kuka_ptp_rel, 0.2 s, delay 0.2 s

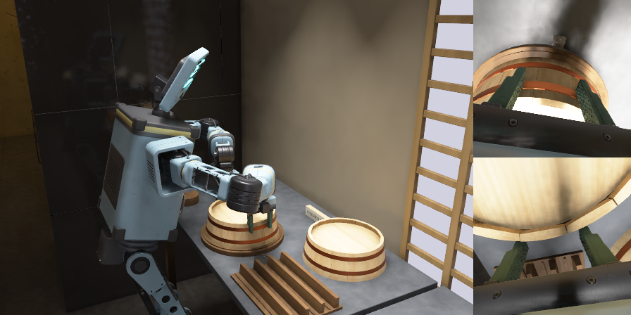R joints 109 79 -107 135 81 -79 -34, 314 -334 105, 1 1 -100, 100 1 1, 70. L joints 100 7 -96 112 -98 86 16, 311 -39 106, 0 0 -100, 100 0 0, 70. Torso joints 483. Base. Camera -416 -1623 884, 42 85 -32, 89 -45 -1

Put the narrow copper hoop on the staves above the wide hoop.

R: PTP_REL {A1 3.53, A2 3.27, A3 4.34, A4 -0.99, A5 5.74, A6 -5.63, A7 -4.55}
R: GRIP(100.9)
L: PTP_REL {A1 3.10, A2 3.33, A3 3.89, A4 2.80, A5 5.13, A6 2.67, A7 -0.85}
L: GRIP(100.6)
